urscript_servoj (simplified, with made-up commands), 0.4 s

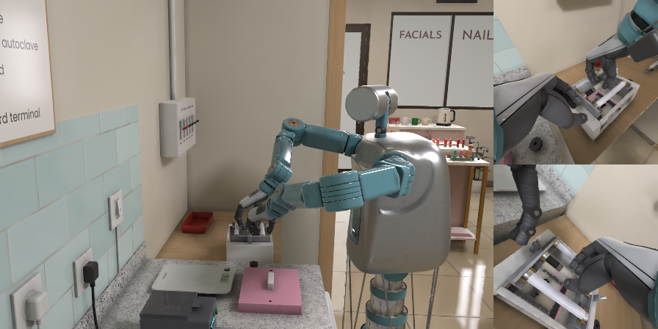R joints 110 12 -115 103 58 -66 99, 502 2 968, 0 0 -100, 99 10 0, 26, tips 15 26 124, 21 67 125, 4 68 125. L joints 105 58 -115 126 54 -31 87, 446 111 993, -11 -52 -84, -98 21 1, 23, tips 15 -28 124, 21 -65 125, 4 -65 125. Torso joints 319. Base. Camera 369 1535 1508, 9 -98 -20, -100 -10 1
right: servoj([1.9155, 0.2039, -2.0099, 1.8024, 1.0045, -1.1453, 1.7204])
right: rq_move(185)
right: set_thumb([0.015, 0.026, 0.124])
right: set_index([0.021, 0.067, 0.125])
right: set_middle([0.004, 0.068, 0.125])
left: servoj([1.8370, 1.0145, -2.0015, 2.2008, 0.9342, -0.5457, 1.5192])
left: rq_move(195)
left: set_thumb([0.015, -0.028, 0.124])
left: set_index([0.021, -0.065, 0.125])
left: set_middle([0.004, -0.065, 0.125])
set_torso([0.319])
set_base([0.000, 0.000, 0.0000])

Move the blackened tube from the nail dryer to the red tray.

right: servoj([1.9006, 0.1904, -2.0398, 1.7895, 0.9786, -1.1223, 1.7464])
right: rq_move(186)
right: set_middle([0.004, 0.067, 0.125])
left: servoj([1.6789, 0.9605, -1.9618, 2.1321, 0.7694, -0.4791, 1.6116])
left: rq_move(194)
